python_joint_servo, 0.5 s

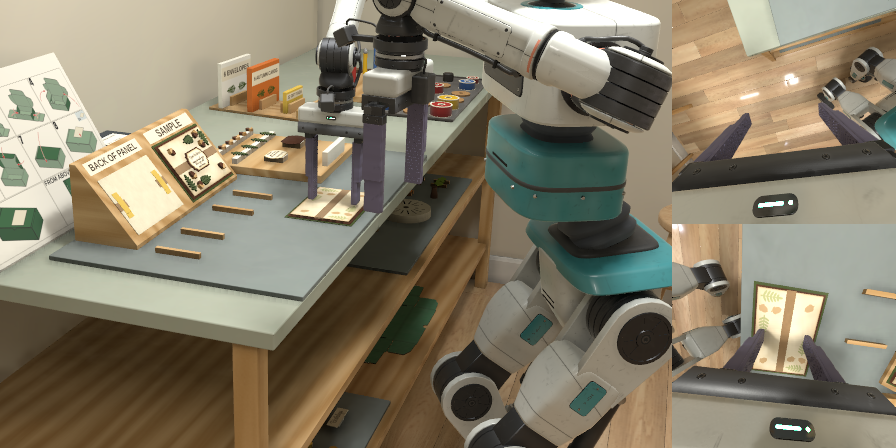R joints 118 29 -127 112 -73 61 8, 408 -130 33, 0 0 -100, 89 -46 0, 72. L joints 120 67 -97 107 -73 106 6, 400 345 207, 0 0 -100, -57 -82 0, 126. Torso joints 286. Base. Camera 671 1548 626, -15 -92 -36, -99 15 2
right.servo_j([2.061, 0.497, -2.222, 1.954, -1.281, 1.061, 0.143])
right.gripper.move(0.072)
left.servo_j([2.092, 1.170, -1.699, 1.861, -1.273, 1.851, 0.108])
left.gripper.move(0.126)
torso.move(0.286)
base.move(0.000, 0.000, 0.000)

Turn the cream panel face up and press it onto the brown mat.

right.servo_j([2.037, 0.491, -2.233, 1.948, -1.303, 1.042, 0.151])
left.servo_j([2.090, 1.169, -1.700, 1.860, -1.274, 1.850, 0.108])
